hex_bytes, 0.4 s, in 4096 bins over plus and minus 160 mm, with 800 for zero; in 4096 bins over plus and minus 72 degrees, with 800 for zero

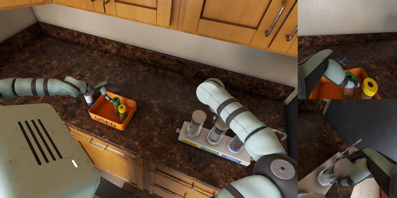R 302 600 376, 0 100 0, 97 0 -26, 50, tips 13 8 104, 18 71 105, 4 70 105. L -159 636 555, 68 70 -20, -27 -1 -96, 56, tips 12 -4 104, 17 -73 105, 3 -74 105. Base. Camera 777, 1 77 64, 100 -1 0

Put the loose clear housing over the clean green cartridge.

7FA8047F07F5809AC58E88008008008008008008008008007FC7FD7FF8008008004EA800800800800800800800800800800800800
